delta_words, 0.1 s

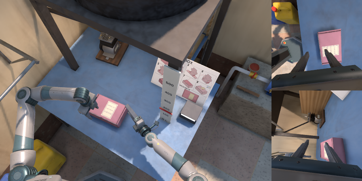R -137 1357 536, -54 20 82, 11 98 -17, 71. L -362 1351 520, 1 100 -1, 44 0 90, 70. Base. Camera 1548, -6 89 44, 100 7 0

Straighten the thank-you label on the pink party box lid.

R right 1 down 2 away 1 tipaway 0 L right 0 tipaway 0 B500500500
